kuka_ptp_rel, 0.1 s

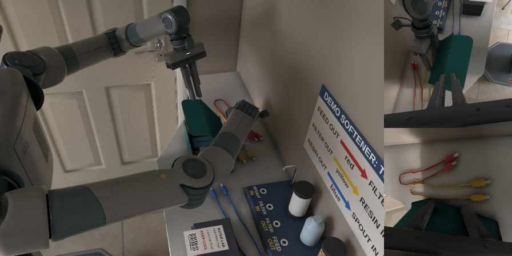R joints 76 -10 -88 45 -85 61 49, 695 249 54, 0 47 -88, 0 -88 -47, 72. L joints 60 54 -38 114 87 -101 -18, 576 298 240, 19 -30 -94, -93 -36 -7, 14. Torso joints 758. Base. Camera 396 -635 978, 13 72 -68, 98 -18 0

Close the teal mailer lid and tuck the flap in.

R: PTP_REL {A1 -0.05, A2 -0.04, A3 -0.01, A4 -0.07, A5 -0.01, A6 -0.03, A7 -0.05}
L: PTP_REL {A1 4.01, A2 -1.20, A3 -5.72, A4 0.04, A5 -0.71, A6 -0.57, A7 -1.76}
